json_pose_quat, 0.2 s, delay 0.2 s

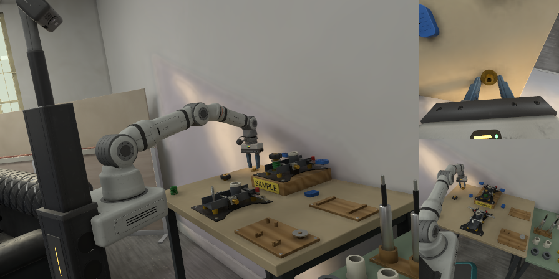R 811 -74 26, 0 0 -100, 9 100 0, 38. Base. Camera -601 -961 417, 77 63 -13, 61 -78 -14
{"arm": {"position": [0.811, -0.074, 0.026], "rotation": [0.001, -0.044, -0.999, 0.000], "gripper": 0.038}, "base": [0.000, 0.000, 0.000]}

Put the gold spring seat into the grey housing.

{"arm": {"position": [0.811, -0.074, 0.016], "rotation": [0.000, -0.044, -0.999, 0.000], "gripper": 0.000}}
